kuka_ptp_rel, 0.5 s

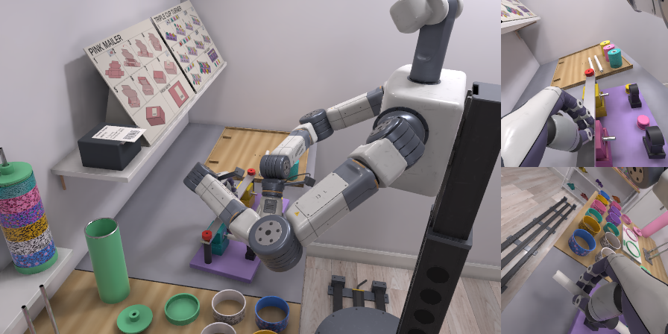R joints 59 -6 -89 84 72 -55 -17, 327 252 84, -4 1 -100, -23 97 2, 8, tips 19 36 123, 24 61 126, 6 59 126, -11 43 56, -22 42 51. L joints 43 47 -51 89 105 -63 -39, 512 153 124, -22 -30 -93, -42 89 -19, 1, tips 15 -39 124, 24 -56 126, 6 -55 125, -10 -41 66, -21 -39 59. Torso joints 728. Base. Camera 4 1099 861, 37 -78 -50, -90 -43 1

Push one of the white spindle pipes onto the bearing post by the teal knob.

R: PTP_REL {A1 0.23, A2 -0.37, A3 0.61, A4 -1.87, A5 1.23, A6 -0.16, A7 -1.95}
R: GRIP(0.0)
L: GRIP(20.1)
L: SET_thumb({thumb_x -0.6, thumb_y 2.5, thumb_z 0.3})
L: SET_middle({middle_x 0.7, middle_y -1.8, middle_z -0.3})
